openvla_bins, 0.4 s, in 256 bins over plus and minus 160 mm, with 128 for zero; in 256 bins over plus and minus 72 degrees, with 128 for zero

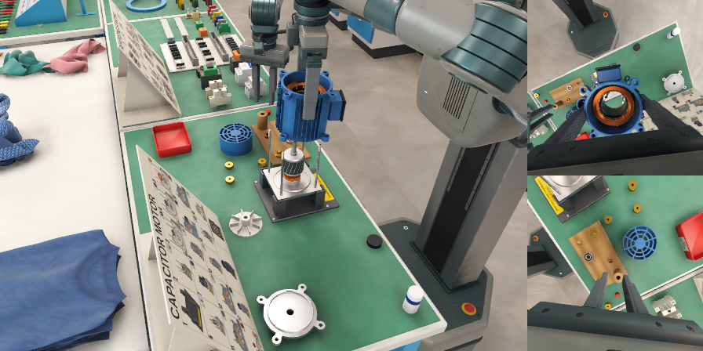R 3 -227 1284, 0 76 66, -95 -21 25, 35. L 88 -166 921, -1 75 66, 5 66 -75, 114. Base. Camera 1621, 0 -75 -66

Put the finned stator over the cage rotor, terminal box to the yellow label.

128 128 128 128 128 128 69 120 135 155 128 117 118 207 128 128 128
